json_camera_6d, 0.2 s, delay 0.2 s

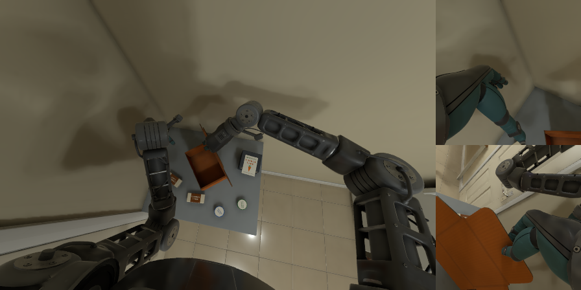R -21 5 605, -27 14 95, -74 61 -29, 0, tips 16 40 124, 20 53 126, 4 51 125, -13 48 122. L -225 -45 589, 7 28 96, 77 60 -23, 96, tips 15 12 123, 21 -106 124, 4 -106 125, -13 -107 122. Base. Head 10 69. Camera 911, 0 -36 -93
{"right": {"position": [-0.021, 0.005, 0.605], "rotation": [0.620, 0.782, 0.058, -0.738, 0.607, -0.294], "gripper": 0.000, "thumb": [0.016, 0.040, 0.124], "index": [0.020, 0.053, 0.126], "middle": [0.004, 0.051, 0.125], "ring": [-0.013, 0.048, 0.122]}, "left": {"position": [-0.225, -0.045, 0.589], "rotation": [0.636, -0.753, 0.170, 0.768, 0.597, -0.232], "gripper": 0.096, "thumb": [0.015, 0.012, 0.123], "index": [0.021, -0.106, 0.124], "middle": [0.004, -0.106, 0.125], "ring": [-0.013, -0.107, 0.122]}, "base": [0.000, 0.000, 0.000], "head": [0.172, 1.198]}

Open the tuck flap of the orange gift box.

{"right": {"position": [-0.030, -0.007, 0.609], "rotation": [0.841, 0.515, 0.165, -0.428, 0.821, -0.378], "gripper": 0.000, "thumb": [0.016, 0.066, 0.112], "index": [0.020, 0.034, 0.117], "middle": [0.005, 0.045, 0.121], "ring": [-0.012, 0.046, 0.120]}, "left": {"position": [-0.225, -0.045, 0.589], "rotation": [0.636, -0.753, 0.169, 0.768, 0.597, -0.233], "gripper": 0.096, "thumb": [0.015, 0.012, 0.123], "index": [0.021, -0.106, 0.124], "middle": [0.004, -0.106, 0.125], "ring": [-0.013, -0.107, 0.122]}, "base": [0.000, 0.000, 0.000], "head": [0.171, 1.198]}
